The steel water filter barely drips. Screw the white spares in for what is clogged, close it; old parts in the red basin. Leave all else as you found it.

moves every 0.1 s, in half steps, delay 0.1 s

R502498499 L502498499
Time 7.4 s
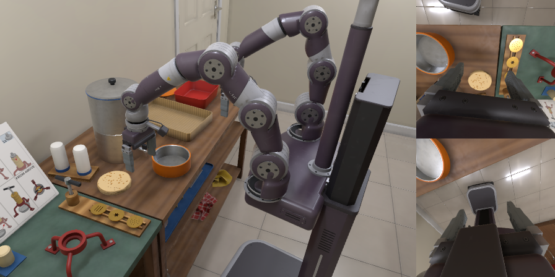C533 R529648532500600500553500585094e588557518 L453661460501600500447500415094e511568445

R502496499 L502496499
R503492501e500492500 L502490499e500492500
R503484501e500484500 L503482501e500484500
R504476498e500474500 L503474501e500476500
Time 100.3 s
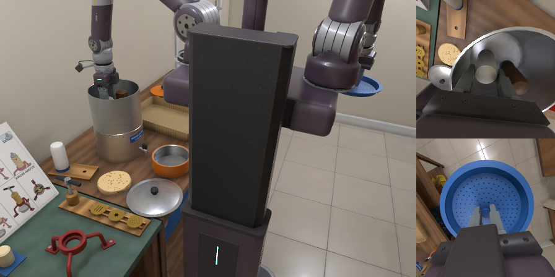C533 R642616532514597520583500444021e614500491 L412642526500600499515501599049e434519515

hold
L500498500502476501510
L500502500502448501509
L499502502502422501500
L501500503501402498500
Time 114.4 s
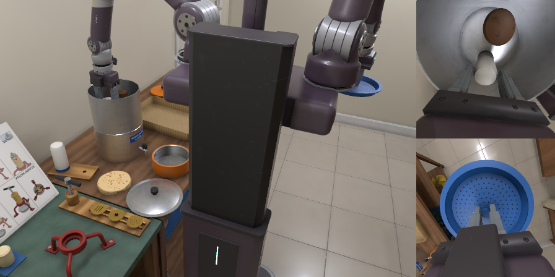C533 R643616532514597520583500444021e614500490 L411643526500600500598500483058e435521514

L501498498501420498500
L501498498500452500485
L502498496499476502500
L501498498501496503500
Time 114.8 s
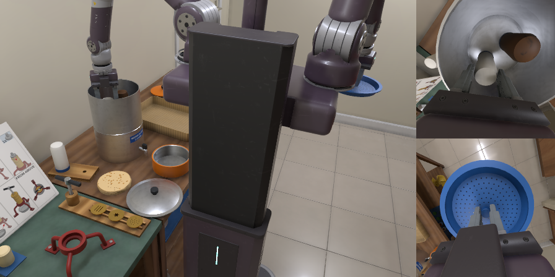C533 R643616532514597520583500443021e614500490 L411643527501600500595499531049e435521514

L501498498501528503500
L501498498499560502491
L501498498499586502500
L501498498499600502500
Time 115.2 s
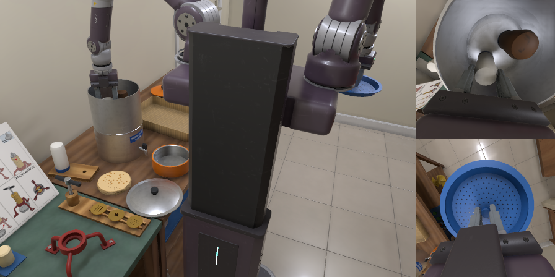C533 R643616532514597520583500444021e614500490 L411643527501600500599499514049e435521514

L501498498499608502500
L502498496499610502500
L502498496499608502500
L502498496501606503500
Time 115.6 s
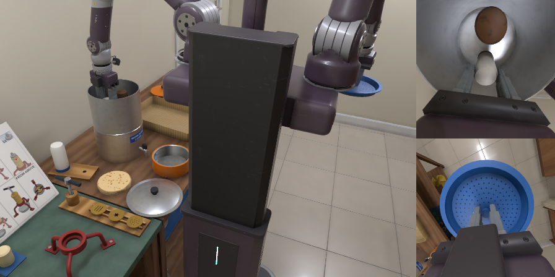C533 R643616532514597520583500444021e614500490 L411643527501600500581499441049e435521514

L502498496501606503500
L502498496500608500500
L502498496500608500500
L502500496500608500500
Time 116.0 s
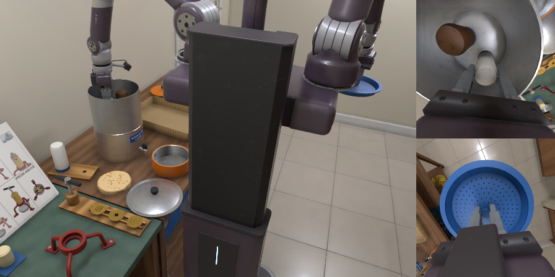C533 R643616532514597520582500443021e614500490 L411643527500600500505500400049e435521514

L502500496500608500500
L502500496500608500500
L502500496500608500500
L502502496499608502500
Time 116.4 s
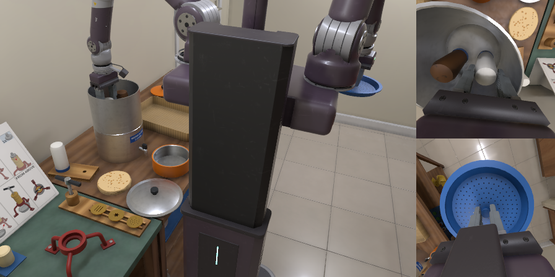C533 R643616532514597520583500444021e614500490 L411643527501600500432500426049e435521514

L502502496499608502500
L502502496499608502500
L502502496499608502500
L502504496499608502500
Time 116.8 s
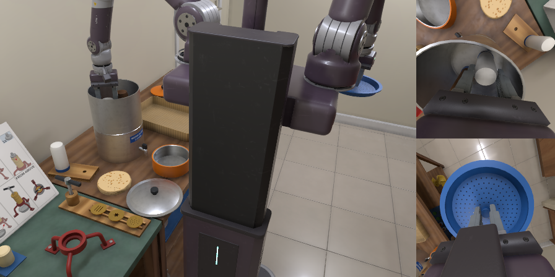C533 R643616532514597520583500444021e614500490 L411644527501600500401501487049e435522514

L502504496499608502500
L502504496499604502500
L500504496499582502500
L500504496499554502500
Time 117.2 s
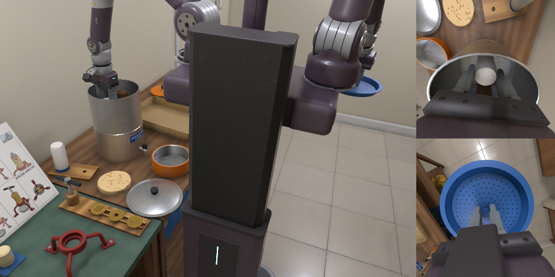C533 R643616532514597520583500444021e614500490 L411644527501600500420501561049e435522514

L500504496501526503500
L500504496501510503500
hold
hold
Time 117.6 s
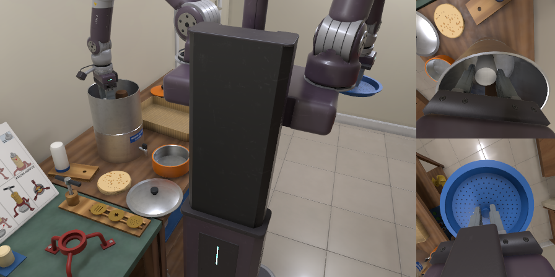C533 R643616532514597520583500443021e614500490 L411644527501600500438501579049e435522514

L502504496502518501500
L502504496502536501500
L502504496502538501500
L502504496502530501500
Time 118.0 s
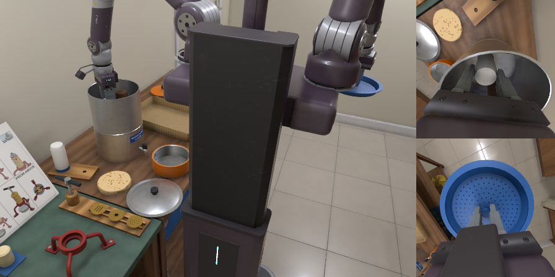C533 R643616532514597520583500444021e614500490 L411644527501600500452501588049e435522514

L500504496502518501500
hold
hold
L501504498502506501500
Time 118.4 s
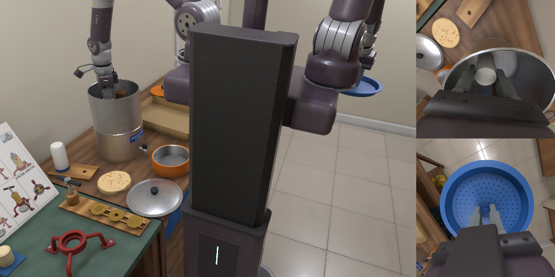C533 R643616532514597520583500443021e614500490 L411644527501600500461501592049e435522514

L501504498502510501500
L499504497502508501500
hold
hold
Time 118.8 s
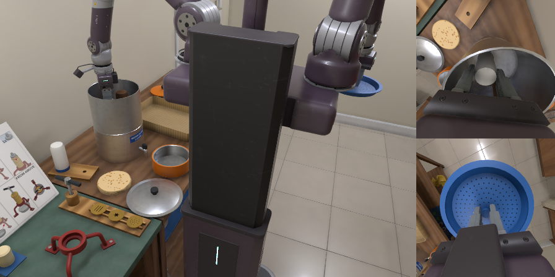C533 R643616532514597520583500444021e614500490 L411644526501600500465501594049e435522514

L501502498502502501510
L501500498502502501509
L499498497
hold
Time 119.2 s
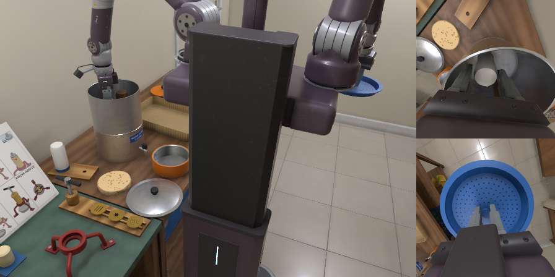C533 R642616532514597520583500444021e614500490 L411644526501600500466500594058e435522513

hold
hold
hold
hold
L501470498
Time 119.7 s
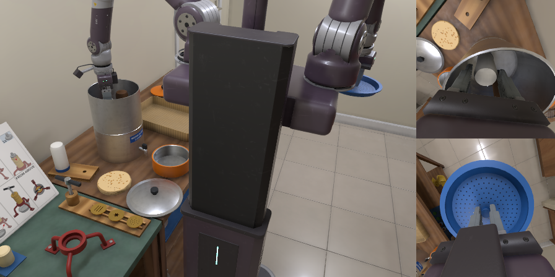C533 R643616532514597520583500444021e614500490 L411644526500600500466500594058e435522513

L503444499500502500500
L508442508500512500500
L514458519500524500500
L516478529500532500500
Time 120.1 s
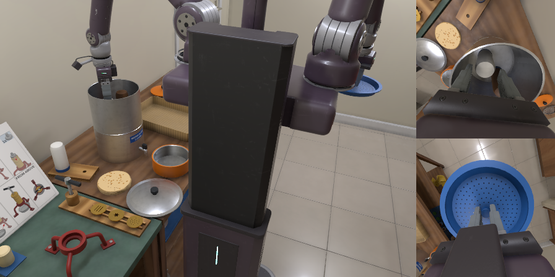C533 R643616532514597520582500443021e614500490 L412634528500600500471500596058e439513513

L516494533498536499500
L516502535500536500500
L516504533500536500503
L517502531500538500500
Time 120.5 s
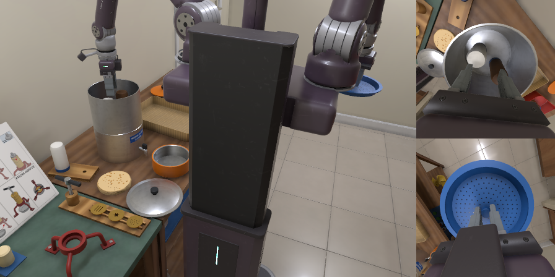C533 R643616532514597520583500444021e614500490 L415633535500600500497500600058e442514518

L516500533500538500500
L517500531502536501500
L516502529502532501500
L513502521501526498500
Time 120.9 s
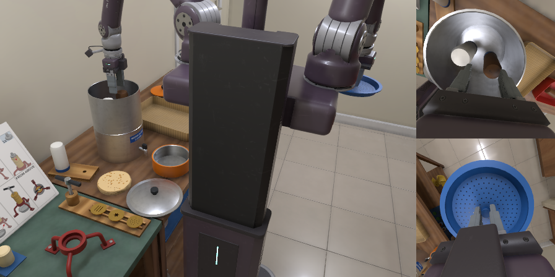C533 R643616532514597520583500444021e614500490 L418634542500600500524500597061e445515523

L508500512501518498500
L505498504
L502498501
hold
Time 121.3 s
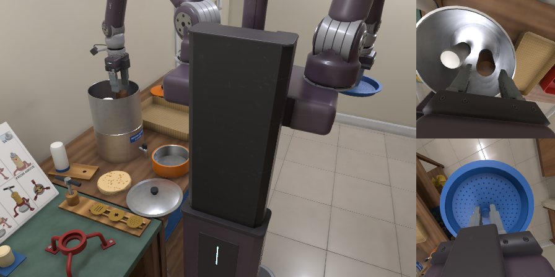C533 R643616532514597520583500444021e614500490 L420634545501600500535500594061e445515524

hold
L503516497
Re498500499 L505534498500502500500e487524514
L504542500
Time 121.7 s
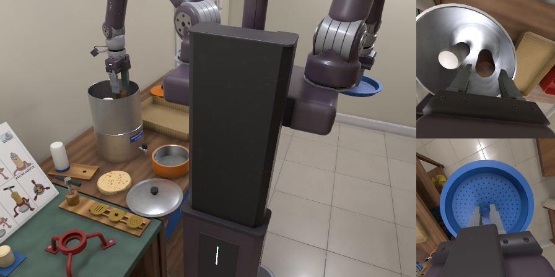C533 R643616532514597520583500443021e614500490 L420638545501600500535500594061e444518525

L501536498
L502522496
hold
hold
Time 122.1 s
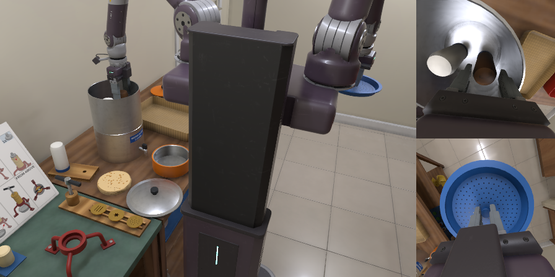C533 R642616532514597520583500444021e614500490 L420644546501600500535500594061e442522527

L502496496502500501482
hold
hold
hold
hold
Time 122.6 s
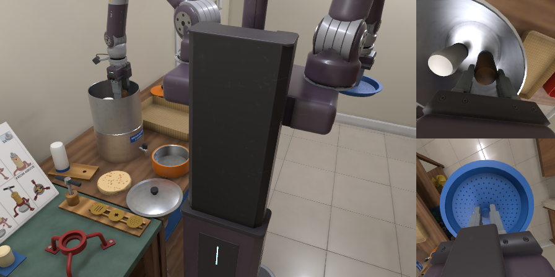C533 R643616532514597520583500444021e614500490 L420643545500600500535500594049e442522526

L501498498500500500490
hold
hold
L501502498
L501508498500498500500
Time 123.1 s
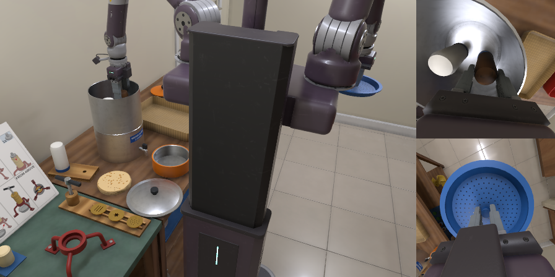C533 R643616532514597520583500444021e614500490 L420643545500600500535500594049e442522527

L501508498500494500500
L501508498500488500500
L501508498500484500500
L501508498500484500500
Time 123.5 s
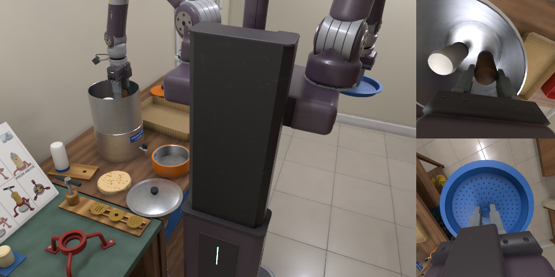C533 R643616532514597520583500443021e614500490 L420643546500600500530500596049e442522527

hold
L501508498500494500500
hold
hold
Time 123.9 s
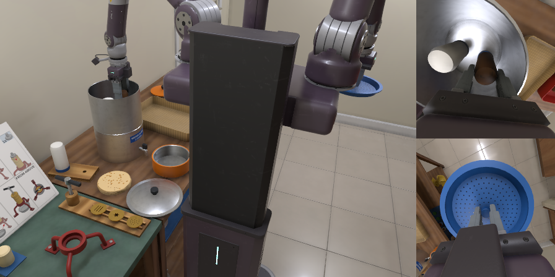C533 R643616532514597520583500444021e614500490 L420643546500600500526500597049e442522527

L501508498500466500500
L501508498500434500500
L501508498500410500500
L501508498501398498500
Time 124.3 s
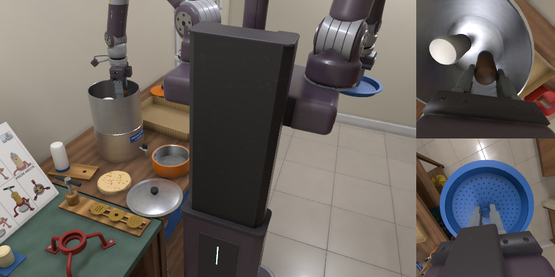C533 R643616532514597520583500443021e614500490 L420643546500600500496500600049e442522527

L501508498501394498500
L501508498501394498500
L501508498501394498500
L502508496503392499500
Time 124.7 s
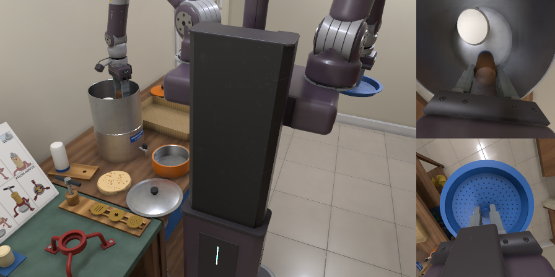C533 R643616532514597520583500443021e614500490 L420643546500600499428500569049e443522527

L502506496503392499500
L502506496503394499500
L502506496503394499500
L502504496503392499500
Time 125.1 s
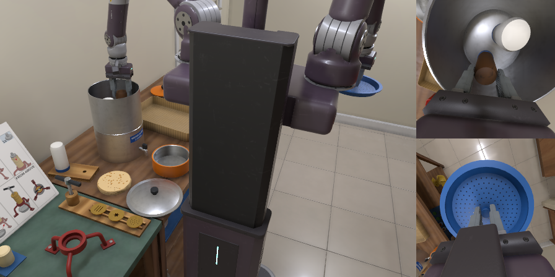C533 R643616532514597520583500444021e614500490 L420643546500600500401500489049e443522527

L503504497501392498500
L503504497501394498500
L503504497501394498500
L503502497501392498500
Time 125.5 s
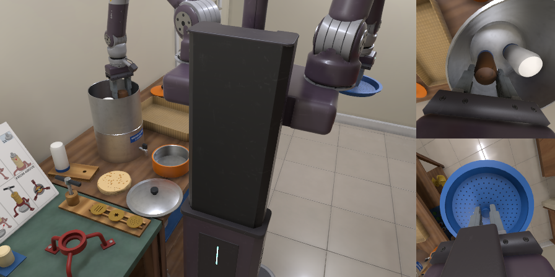C533 R643616532514597520583500444021e614500490 L420643546500600499437499422049e443522527

L503502497503392499500
L503502497503392499500
L503500497503392499500
L503500497503394499500
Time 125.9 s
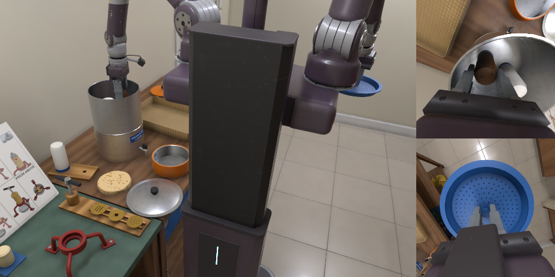C533 R643616532514597520583500444021e614500490 L420643546500600499511499401049e443522527

L503500497503394499500
L504500500504394500500
L504498500504392500500
L503496499504392500500
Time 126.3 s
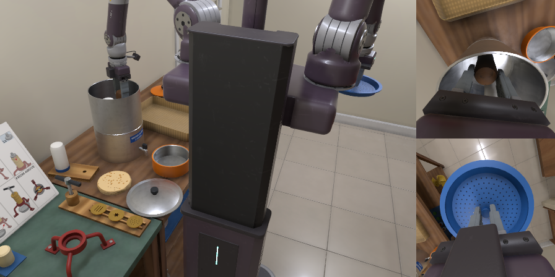C533 R643616532514597520583500444021e614500490 L420643545501600499570499429049e443522527

L503496499504394502500
L503496499504396502500
L500496500502394501500
L501494498501398503500
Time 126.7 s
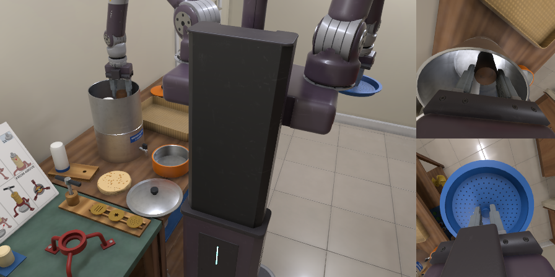C533 R643616532514597520583500443021e614500490 L420643545501600499600499509049e443522526

L501494498501420503500
L500494500501448503500
L501494498501472503500
hold
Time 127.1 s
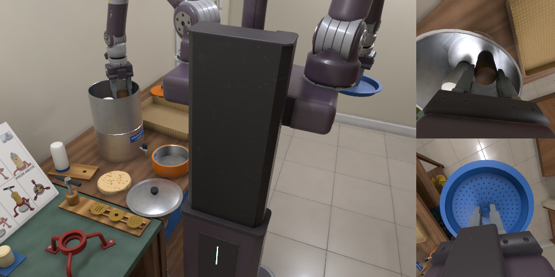C533 R642615532514597520583500444021e614500490 L420643546501600500587499550049e443522526

hold
L502498496500500500500
hold
hold
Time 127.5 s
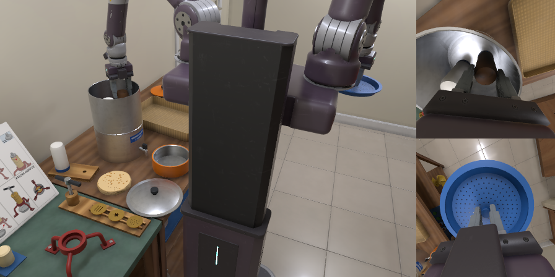C533 R643616532514597520582500443021e614500490 L420643546501600500586499551049e443522526

hold
L501496498501524503510
L501494498501552503509
L501494498499578502500
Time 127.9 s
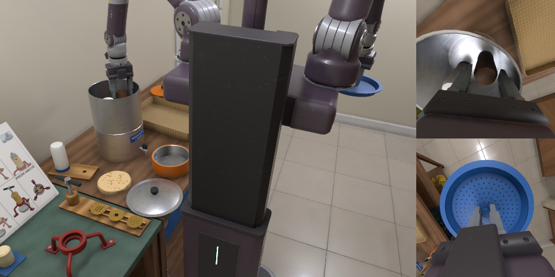C533 R643616532514597520583500444021e614500490 L420643546500600500594500535058e443522526

L502496496500594500500
L502498496500602500500
L500500496500606500500
L499500497500606500500
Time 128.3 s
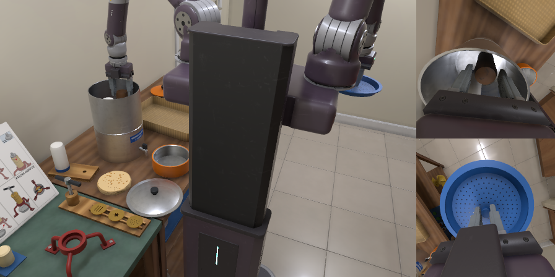C533 R643616532514597520583500444021e614500490 L420642546500600500596500473058e443521526

L501498498500604500500
L501498498499604502500
L501498498499606502500
L501498498500606500500
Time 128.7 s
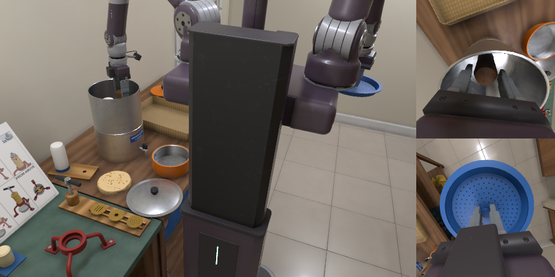C533 R643616532514597520583500444021e614500490 L420643546500600500550500413058e443522526

L502498496500606500500
L502498496500604500500
L502498496500606500500
L501498498500606500500
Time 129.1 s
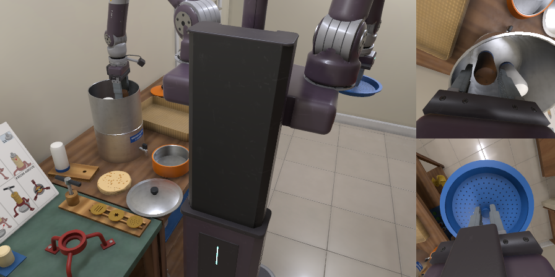C533 R643616532514597520583500444021e614500490 L420643546500600500465500406058e443522526

L501498498500606500500
L502498496499606502500
L502498496499606502500
L502498496500604500500
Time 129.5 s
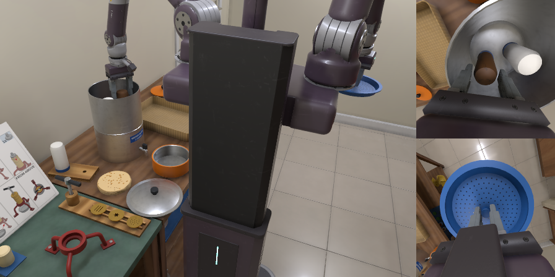C533 R643616532514597520583500444021e614500490 L420643546500600500414500450058e443522526

L501498498500604500500
L499498497500606500500
L502498496499606502500
L502498496499604502500
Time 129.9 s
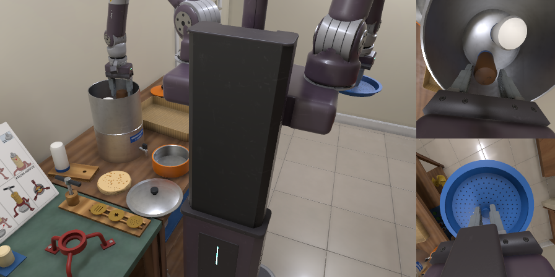C533 R643616532514597520583500444021e614500490 L420643546501600500403501524058e443522526

L502498496500600500500
L502498496500576500500
L501498498500548500485
L501498498500524500500
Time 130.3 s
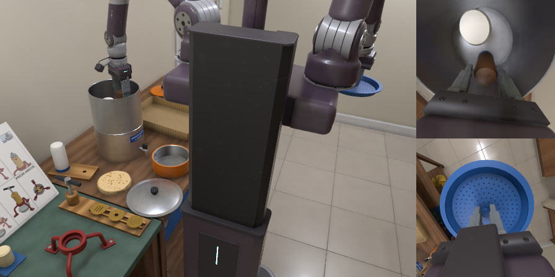C533 R643616532514597520583500443021e614500490 L420643546500600500438501579049e443522526

L502498496502506501500
L501498498500472500500
L501498498500438500491
L502498496502410501500
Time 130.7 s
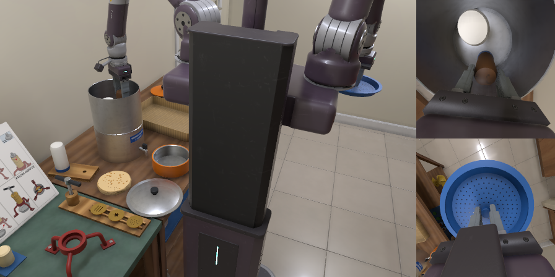C533 R643616532514597520583500444021e614500490 L420643546500600499431501572049e443522526

L501498498502394501500
L501498498502388501500
L501498498502388501500
L501498498502386501500
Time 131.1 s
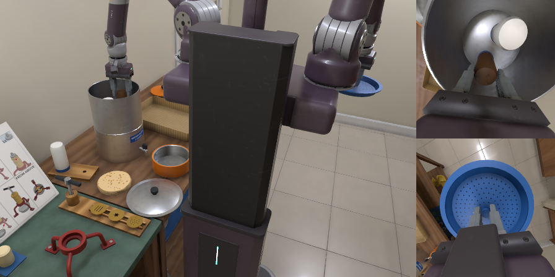C533 R643616532514597520583500444021e614500490 L420643546500600499400500494049e443522526

L501498498502386501500
L501498498502386501500
L501498498503386499500
L501498498503388499500
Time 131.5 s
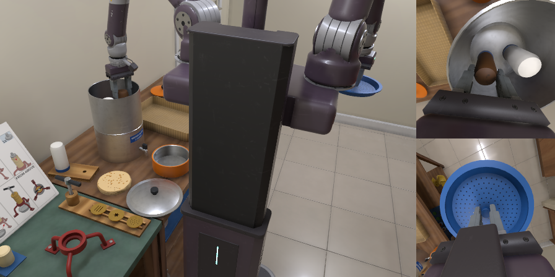C533 R643616532514597520583500444021e614500490 L420643546500600499430500428049e443522526

L501498498503388499500
L499498497503386499500
L501498498503386499500
L501498498502386501500
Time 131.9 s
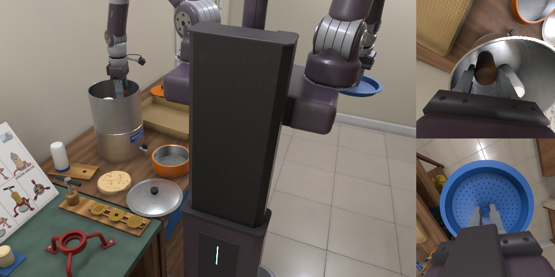C533 R643616532514597520583500444021e614500490 L420643546500600499517499401049e443522526

L501498498502388501500
L499498497502388501500
L500498496502388501500
L502498496502386501500
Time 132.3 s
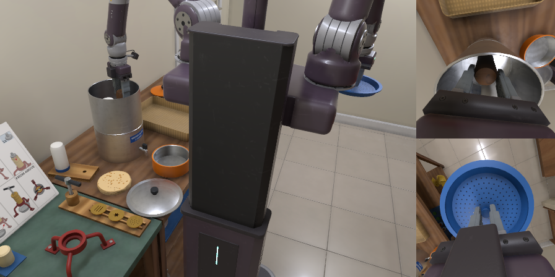C533 R643616532514597520583500444021e614500490 L420643546501600499584499446049e443522526

L502496496502386501500
L502496496502388501500
L502496496502392501500
L502494496502416501500
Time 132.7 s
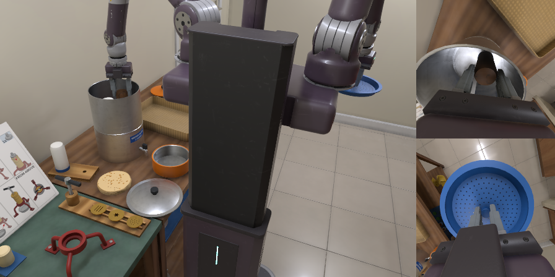C533 R642616532514597520583500444021e614500490 L420643546501600500597499524049e443522526

L502494496502444501500
L499494497502472501500
hold
hold
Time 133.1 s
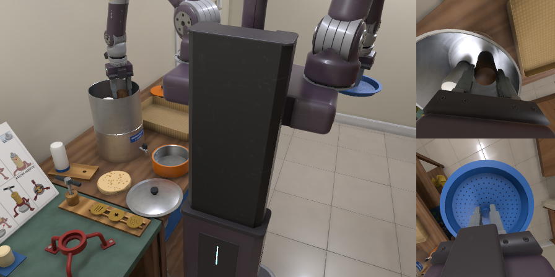C533 R643616532514597520583500443021e614500490 L420643546501600500587499549049e443522526

L501494498500500500500
hold
hold
L502498496
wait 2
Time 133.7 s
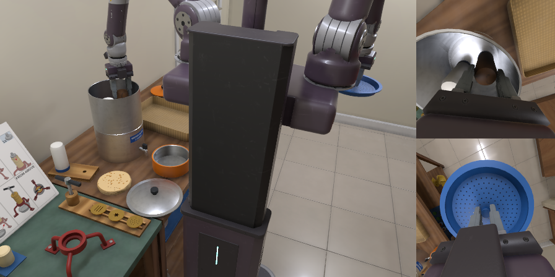C533 R643616532514597520583500444021e614500490 L420643546501600500587500549049e443522526

hold
L501496498500524500510
L501494498499550502509
L502494496499576502500
L502498496500594500500
